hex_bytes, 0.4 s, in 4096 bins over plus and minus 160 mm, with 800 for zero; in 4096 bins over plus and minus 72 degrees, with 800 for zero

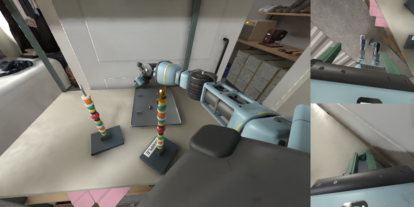R -134 419 689, -57 73 37, 54 -1 84, 22. L -267 178 -62, 0 100 0, 73 0 68, 110. Base. Head -43 40. Camera 465, 0 65 76, 100 0 0

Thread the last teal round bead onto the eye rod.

97A5E151989B80275DDB7800800800800800800000800800800800800
